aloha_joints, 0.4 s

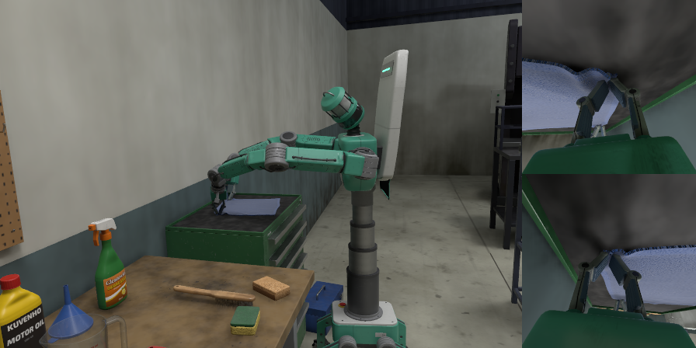R joints 100 14 58 49 -45 -59 -50, 711 -147 76, 12 35 -93, -95 32 0, 4. L joints 101 14 56 53 -45 -56 -45, 702 125 76, 13 -35 -93, 93 36 0, 5. Torso joints 362. Base. Camera 213 2010 594, 14 -97 -17, -99 -13 -5
[1.766, 0.237, 0.971, 0.925, -0.787, -0.971, -0.781, 0.04, 1.737, 0.249, 1.004, 0.851, -0.792, -1.030, -0.875, 0.03, 0.362, 0.000, 0.000, 0.000]

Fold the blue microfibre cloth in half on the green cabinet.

[1.944, 0.317, 0.926, 1.247, -0.959, -0.867, -0.586, 0.04, 1.937, 0.334, 0.916, 1.196, -0.902, -0.897, -0.707, 0.00, 0.360, 0.000, 0.000, 0.000]
